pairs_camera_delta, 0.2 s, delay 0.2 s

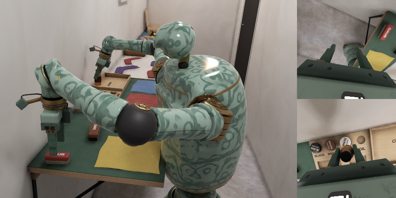R -302 -134 1753, -40 85 35, 7 -35 93, 38. L -266 132 873, -5 93 37, -1 -37 93, 67. Base. Camera 674, 6 -93 -36

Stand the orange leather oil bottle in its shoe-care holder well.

R: position x=-11 y=+0 z=+66 rotation rx=+0.2 ry=+1.7 rz=+0.9 grip=-2 | L: position x=+0 y=+0 z=+0
